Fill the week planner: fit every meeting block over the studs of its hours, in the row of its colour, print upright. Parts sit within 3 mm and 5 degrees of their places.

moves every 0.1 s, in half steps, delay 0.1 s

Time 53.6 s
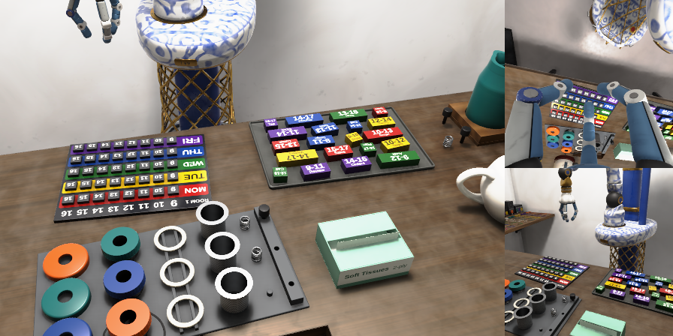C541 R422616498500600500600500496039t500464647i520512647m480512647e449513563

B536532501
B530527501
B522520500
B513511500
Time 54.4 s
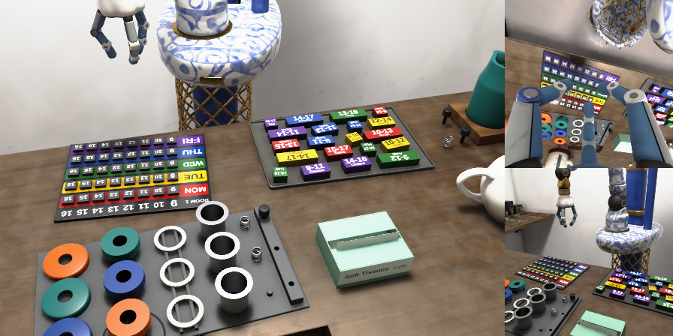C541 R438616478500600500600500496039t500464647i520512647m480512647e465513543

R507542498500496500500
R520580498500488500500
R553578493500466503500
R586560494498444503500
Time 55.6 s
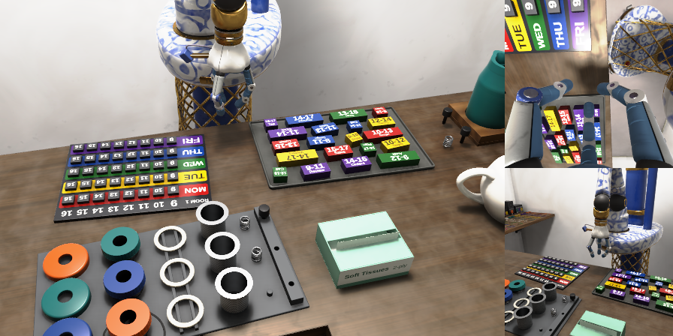C541 R492650482497600494533506594039t500464647i520512647m480512647e476519525

R582532544497438498500
R557524534498458496500
R531518522500476497500
R513512510500490500500
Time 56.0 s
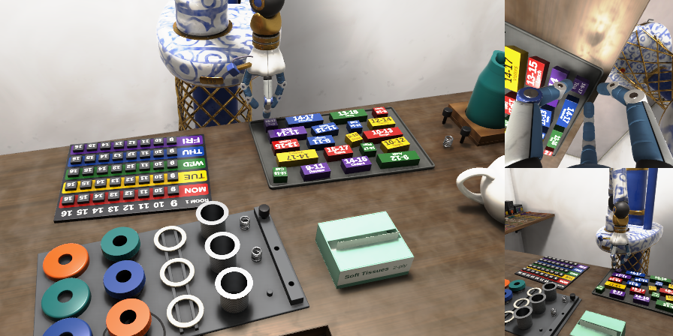C541 R511657491501600491486509599039t500464647i520512647m480512647e486522521

R504508501500496500500
R500504500
hold
hold
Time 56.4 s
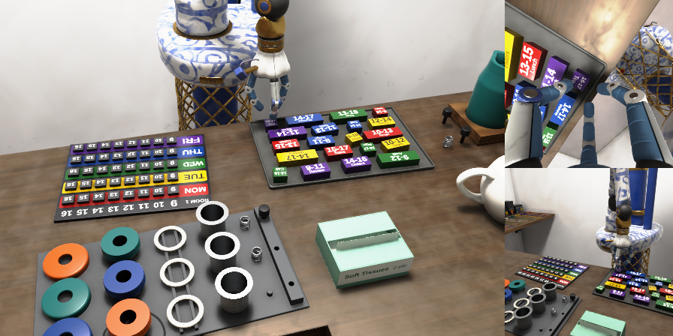C541 R513659492501600491481509598039t500464647i520512647m480512647e488523520

R500500500
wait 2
Rt500496500i493496500m507496500
hold
Rt500497500
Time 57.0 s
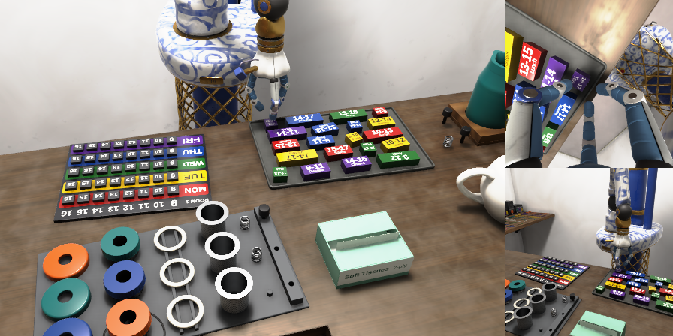C541 R513659492502600491481509598036t500462647i517510647m483510647e488523520

hold
hold
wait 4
R499510494
R500520490
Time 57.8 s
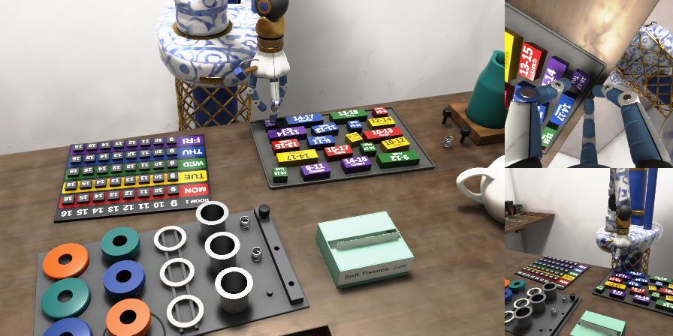C541 R513659492502600491481509598030t500461647i513508647m487508647e488523520

R501522493
R500520497
R500518500
R500514500
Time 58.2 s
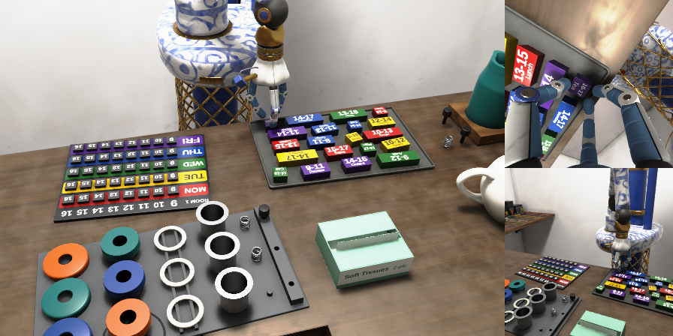C541 R513664491502600491481509598030t500461647i513508647m487508647e492526516

R500508500
R500504500
hold
Ri501501500m499500500
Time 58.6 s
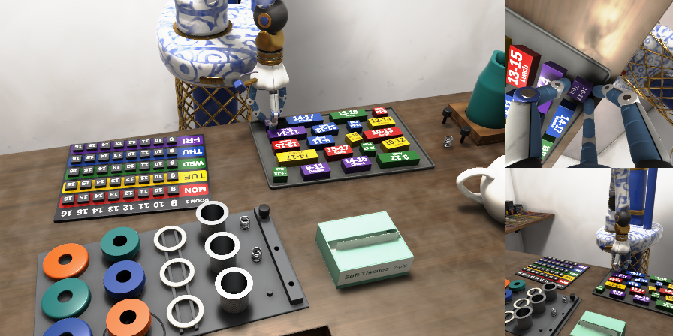C541 R513666490502600491481509598030t500461647i513507647m487507647e494527515

Rm499501500
Ri502501500
Rt500506500i499500500m501500500
Ri498499501m502499500
Ri496499501
Rt500504499i495498500m503498500
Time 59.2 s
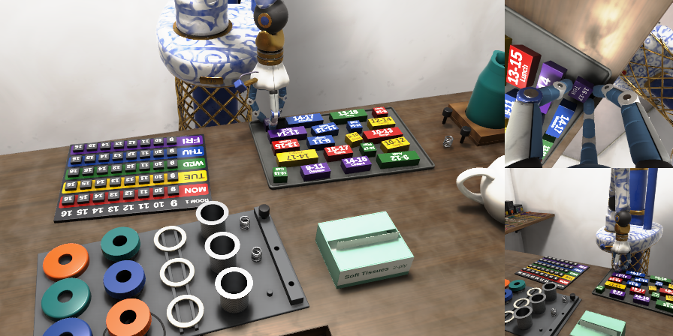C541 R513666490502600491481509598027t500464647i513507647m487507647e494527515

Rt500506499i495498500m503498500
Rt500508499i496498499
Rt500509498i497499497m503497498
Rt500510498i501500498m502497498
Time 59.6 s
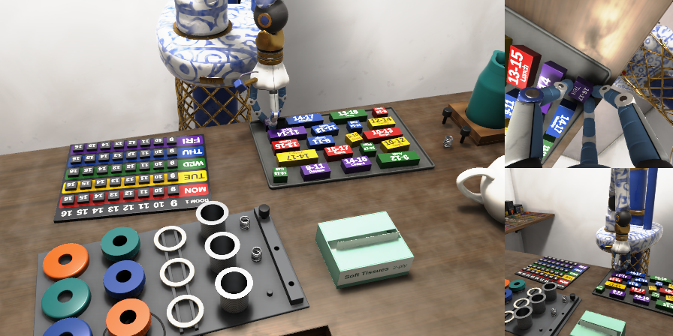C541 R513666490502600491481509598024t500465647i510507648m489507647e494527515

Rt500510497i504501499m501497497
hold
Rt500499499i501498500m499499500
Rt500497500i500495501m498496501
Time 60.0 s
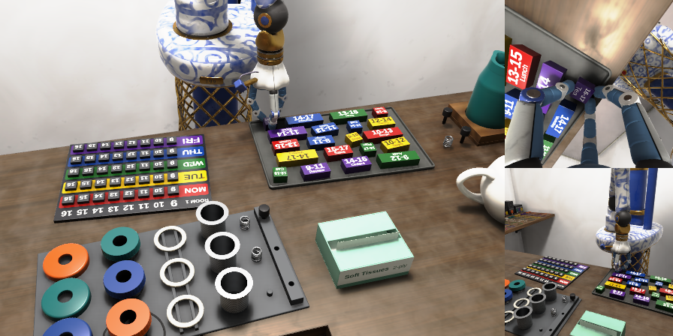C541 R513666491502600491481509598025t500468646i512509646m489509646e494527515

Rt500497500i499493500m497494501
R500498500i499492500m497493501
R500490500t500503500
R498476499499502502500t500508499m500498500
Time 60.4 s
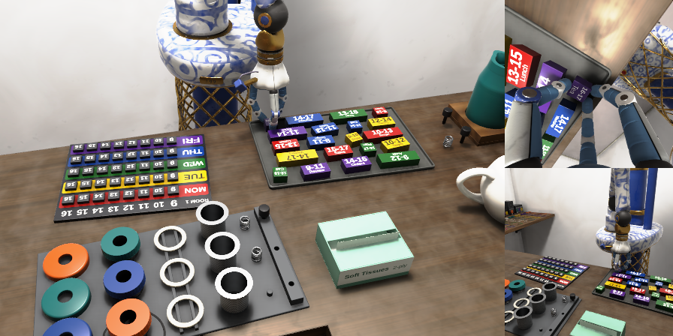C541 R513666491502600491481509598027t500462647i511504647m486504647e494527515

R495462494500506500500
R488454483500512500500
R466456453500532500500
R444462426500556500500t500506499i502505499m502504498e460490502
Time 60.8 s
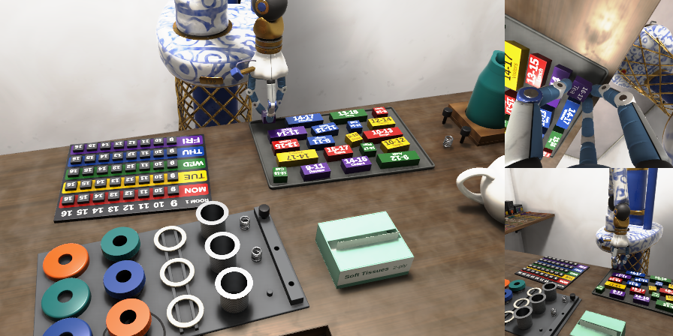C541 R510657487500600491490509599026t500463647i511504648m487505648e487523520

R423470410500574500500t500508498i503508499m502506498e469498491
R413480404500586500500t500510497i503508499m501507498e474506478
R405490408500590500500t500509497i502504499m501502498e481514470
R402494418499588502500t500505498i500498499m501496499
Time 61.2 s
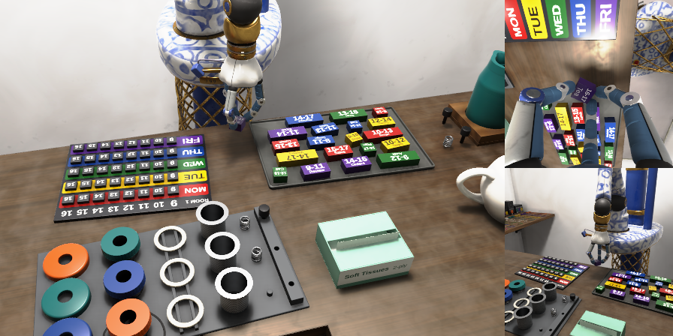C541 R492652468496600492546508588028t500470646i514513647m489513646e479522517

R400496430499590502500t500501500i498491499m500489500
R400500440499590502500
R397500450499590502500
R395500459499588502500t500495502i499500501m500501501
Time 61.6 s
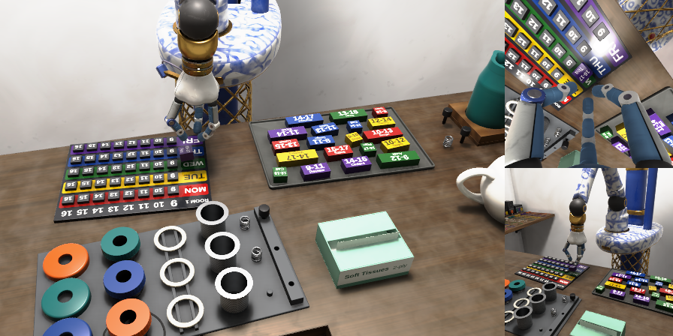C541 R469651454492600497592508537021t500471645i513506646m488504646e474526510

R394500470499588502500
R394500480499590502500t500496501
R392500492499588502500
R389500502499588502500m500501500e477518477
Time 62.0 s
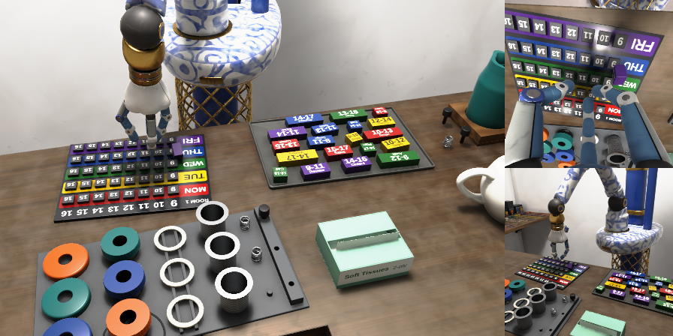C541 R449651449492600502597508478024t500467647i512507647m488506647e469531503

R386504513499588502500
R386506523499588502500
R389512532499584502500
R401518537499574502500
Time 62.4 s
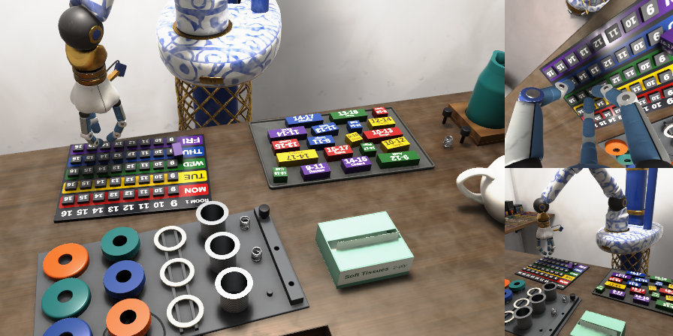C541 R420652454495600507554508416024t500467647i512507647m488507647e461535499

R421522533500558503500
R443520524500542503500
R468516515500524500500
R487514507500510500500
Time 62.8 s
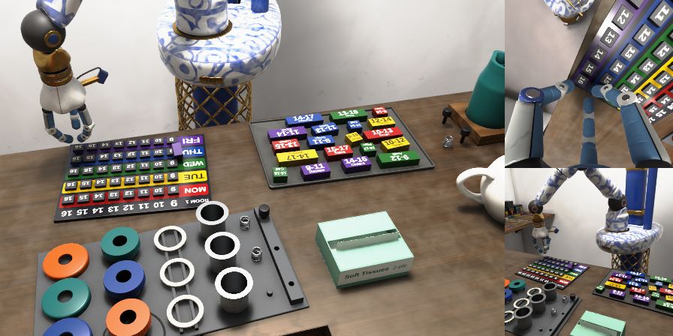C541 R406656460497600508518509402024t500467647i512507647m488507647e453540496

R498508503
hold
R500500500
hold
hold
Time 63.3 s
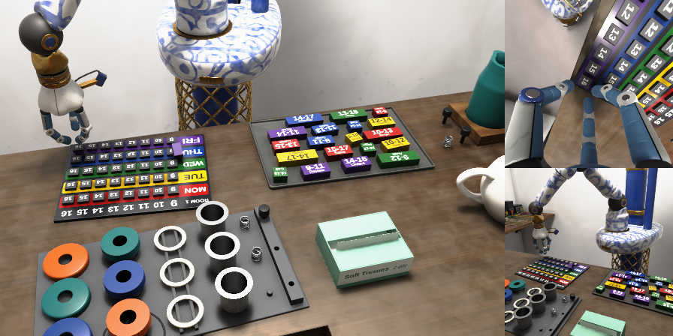C541 R404658461497600508514509401024t500467647i512507647m488507647e452542495

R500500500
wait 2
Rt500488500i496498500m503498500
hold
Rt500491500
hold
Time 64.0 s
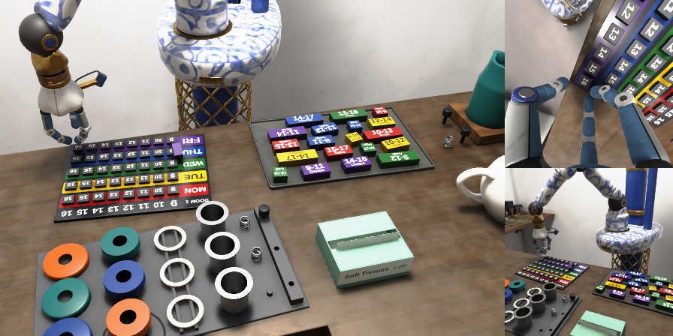C541 R404658461497600508514509401027t500456647i509505647m490505647e452542495

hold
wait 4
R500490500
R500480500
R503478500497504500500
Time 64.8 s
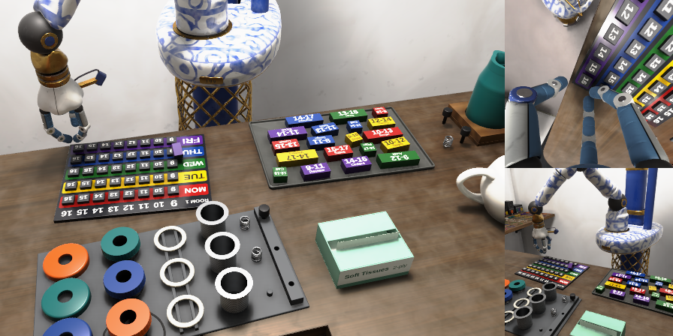C541 R404657461497600508514509401027t500455647i508505647m491505647e452541495

R508480499497512500500
R523486500495534504500
R537492498491554508500e548486504
R547496498487570513500e567490502
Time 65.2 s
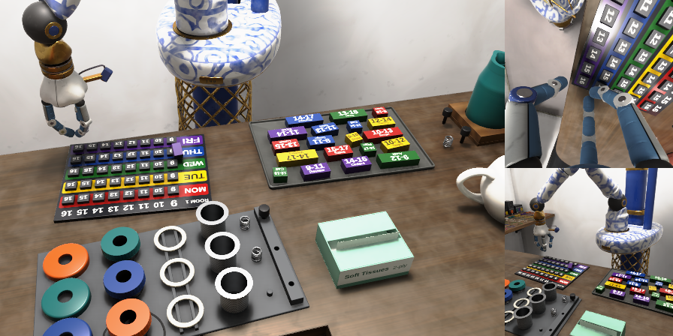C541 R407653461496600505495505400027t500455647i508505647m491505647e455538497

R552500498488582516500
R556500496491586518500
R558498494492586519500
R558500494497586520500
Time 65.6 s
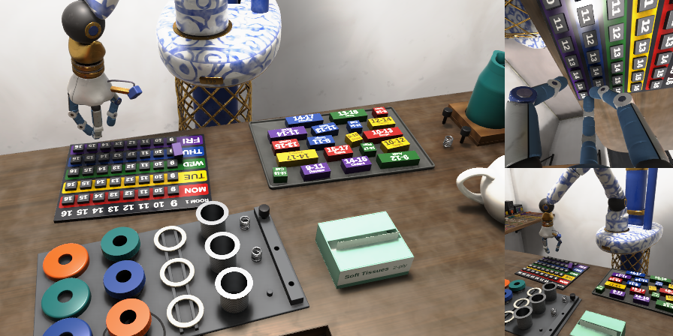C541 R419653459486599503438493422027t500455647i508505647m491505647e472537497

R555500495500586520500
R555500492504586521500
R556502493507586521500
R553502493511586519500
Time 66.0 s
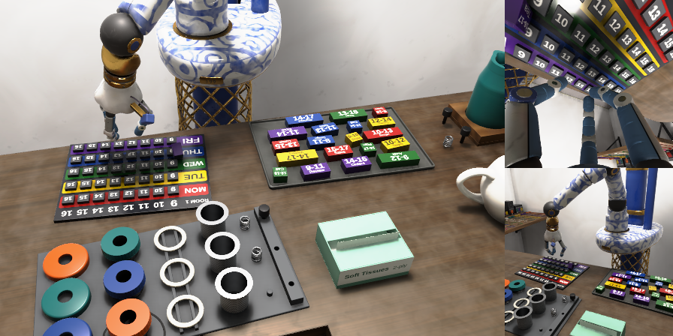C541 R431653458477596517405481476027t500455647i508505647m491505647e495547493

R553502493513588515500e539578470
R553502493516586512500e516574467
R552502492517586511500
R549504493518588506500
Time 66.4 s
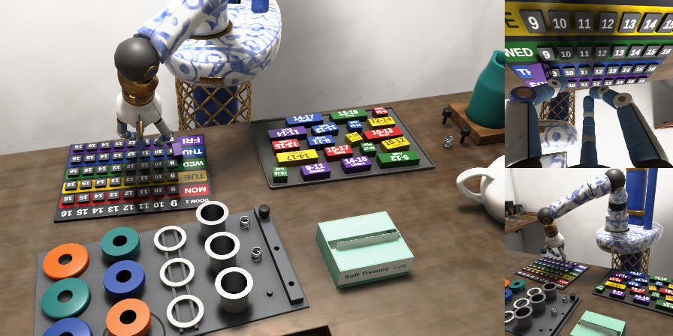C541 R444653457485590541412469536027t500455647i508505647m491505647e504563487

R549504495519588502500
R545502497520582498500
R541500496516574495500
R531500496512560494500
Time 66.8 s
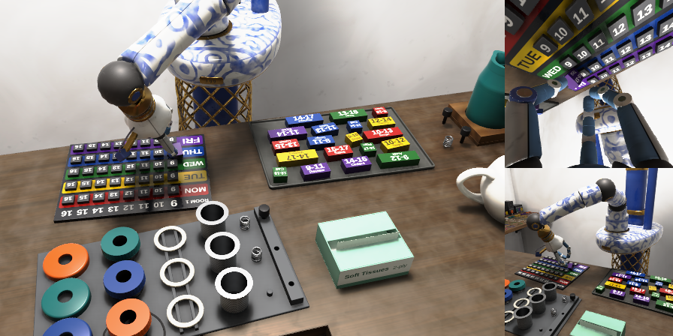C541 R455653456515583555450459576027t500455647i508505647m491505647e497572480

R521502499509544495500e477510490
R513504500505526496500
R506508499502512497500
R500506500
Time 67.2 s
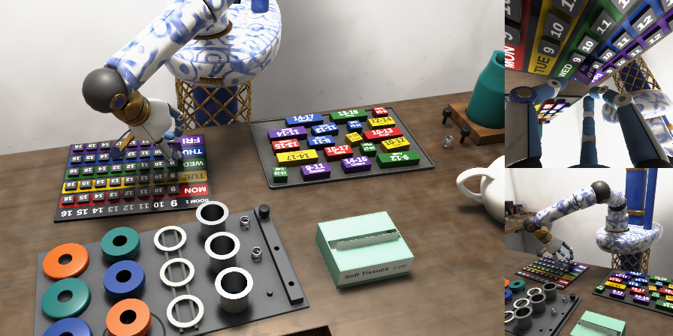C541 R461654455532579553471455584027t500455647i508505647m491505647e492575478

hold
R500502500
hold
hold
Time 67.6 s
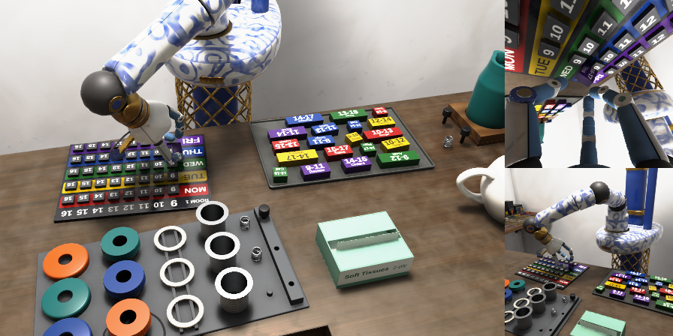C541 R460655455533578553472455585027t500455647i508505647m491505647e491575478

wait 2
R501504506
R500510513
R499516514
R497518513502500501500
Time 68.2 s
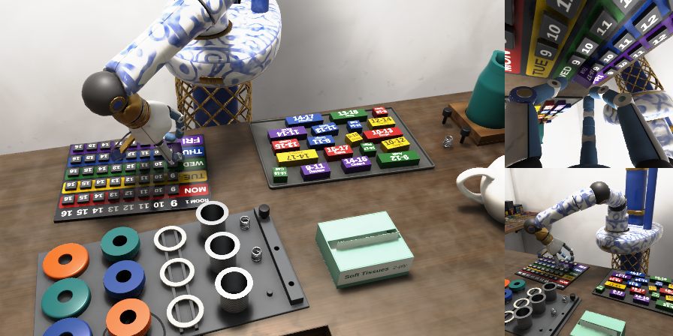C541 R461656456533578553472455585027t500455647i508505647m491505647e492575478

R496518512
R497516510
R497512508
R498508506
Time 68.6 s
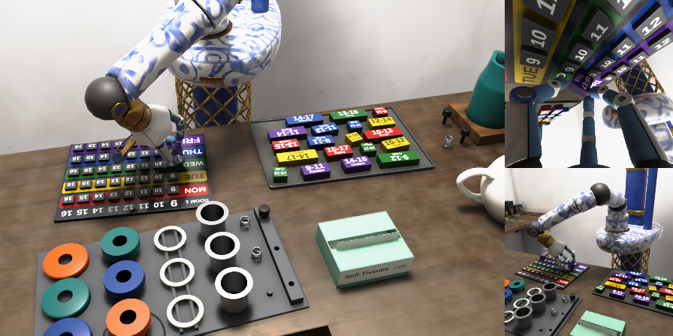C541 R460660459533578553472454584027t500455647i508505647m491505647e492577478

hold
hold
R500500500
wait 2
Rt500508500
Rt500507500
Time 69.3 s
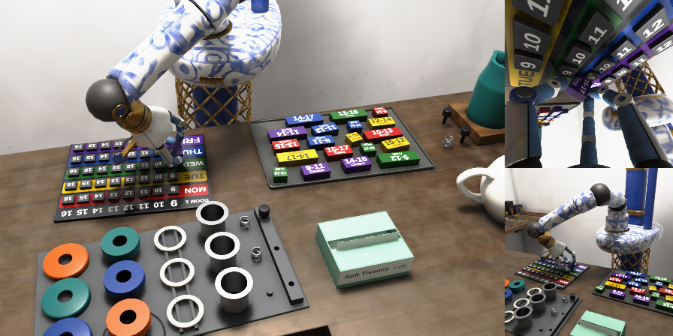C541 R460661460533578553472454584027t500455647i508505647m491505647e492577478

Rt500507500
Rt500507500
Rt500507500
Ri501500499m500499499
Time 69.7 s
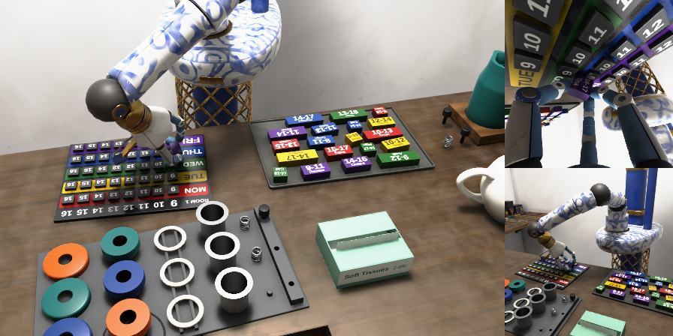C541 R460661460533578553472454584022t500463647i508505647m491505647e492577478

hold
Ri502498499m501497498
Ri501496499m501497498
Ri499494499m502496499
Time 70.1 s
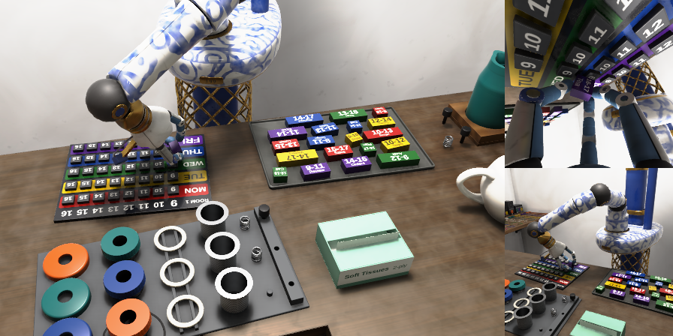C541 R460661460533578553472454584022t500465648i510507647m491506647e492577478

Ri499494500
hold
hold
R500498500
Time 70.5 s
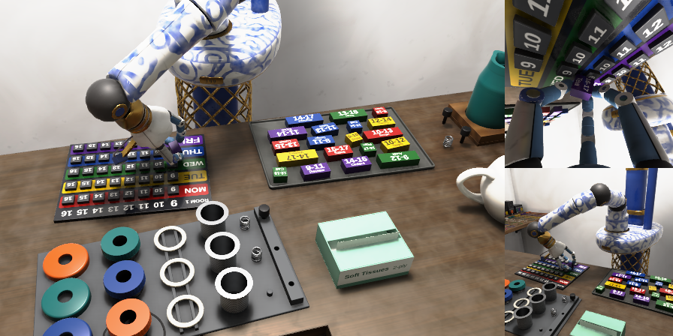C541 R460661460533578553472454584022t500465648i511505648m491503646e492577478

R500494500
R500492500
R499490502
R499490502
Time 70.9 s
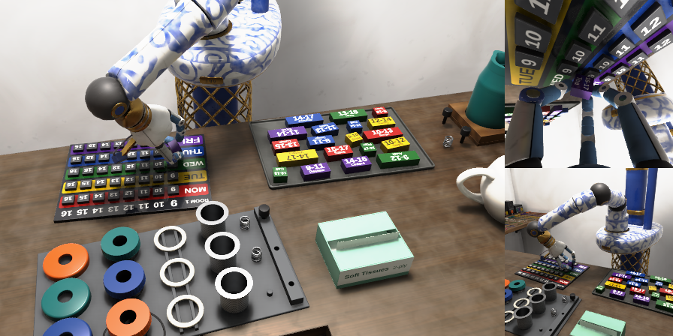C541 R460660460533578553472454584022t500465648i511505648m491502646e492576478

R500490500
hold
hold
hold
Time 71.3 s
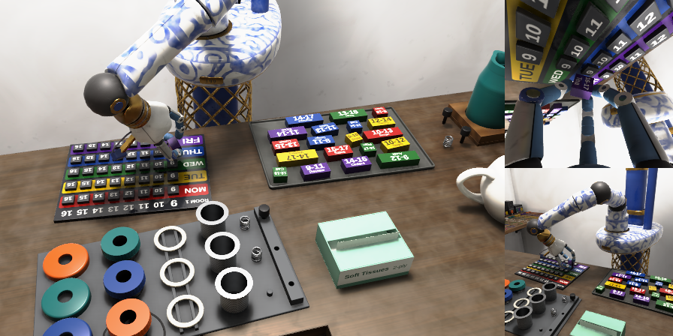C541 R460658460533578553472454584022t500465648i511505648m492502646e492575478

R502498501495500504500
R506498502489498507500
R510498503485498513500
R512500504479500517500e555478530
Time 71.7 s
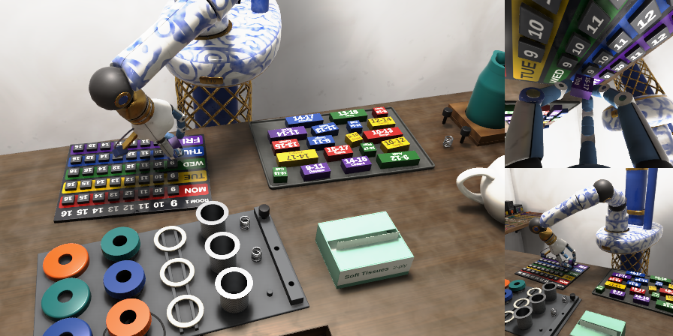C541 R460658460529582549473458587022t500465648i511505648m492502646e495573479

R514500505477498520500
R514500505476498522500
R514500505473498522500
R514502505473498522500
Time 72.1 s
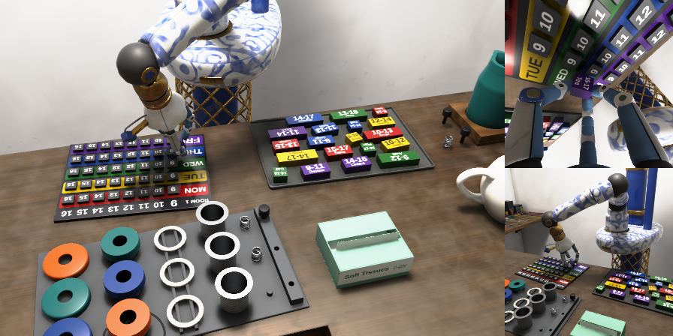C541 R463659461515593533478470593022t500465648i511505648m492502646e508568487

R515504504474498523500
R514504505474498523500
R514506505473498522500
R515508504473498522500
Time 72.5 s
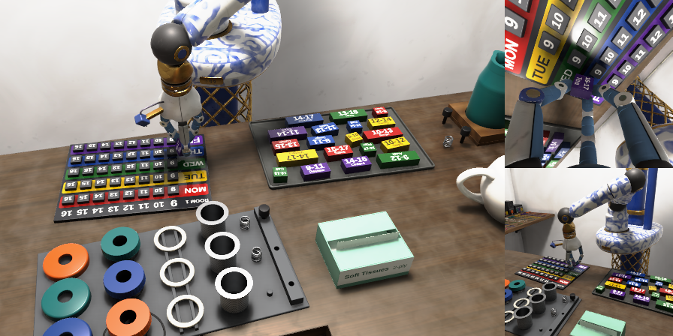C541 R466660461498599514481486597022t500465648i511505648m492502646e521563499

R515508504476498522500e554508560
R514508505476498522500e553514562
R512508504474498520500e547516560
R510510503476498517500
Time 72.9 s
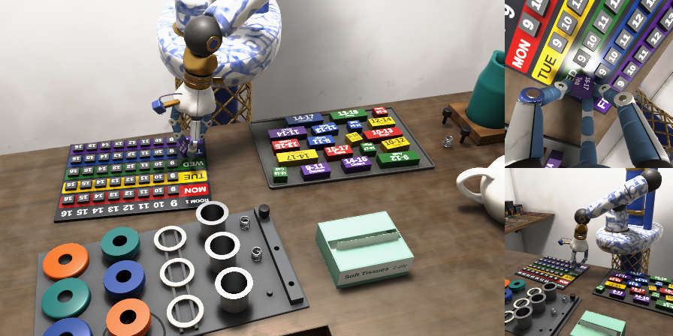C541 R468662461482598494481502598022t500465648i511505648m492502646e534564512

R508510503482500516500
R506508502486500512500
R504506501491500508500
R502506501496500505500i496501498m499505501
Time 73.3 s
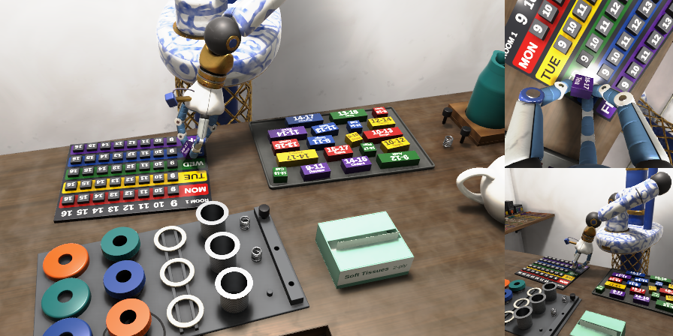C541 R470664461471594482480513597021t500465648i512505648m492502646e541568522

Ri495502498m498507501
Ri494502497m498507501
Ri494498497m499505501
Ri496494497m501499500
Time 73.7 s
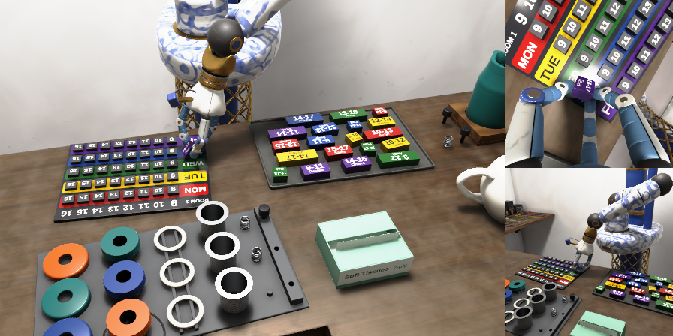C541 R470664461470593481480513597023t500466647i507509647m490509647e542569523

Ri498493498m501496500
hold
hold
R503500500499500507500i505497501m502496498
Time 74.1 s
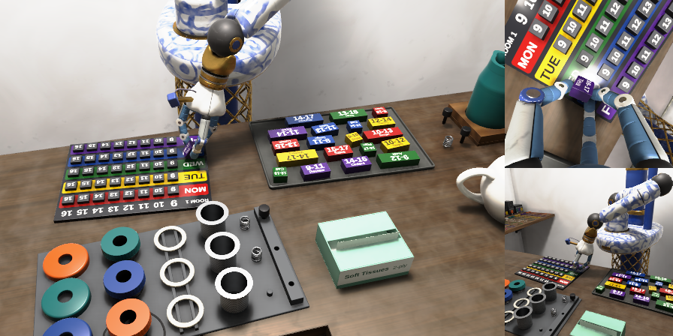C541 R470664461470593481480513597021t500465648i506506646m490507648e542569523

R504502501498500516500i506497502m503495497
R504502501497500523500i506497502m503495497
R506504499498498529500i503496501m502498499
R507504498498498532500i498495498m500501500
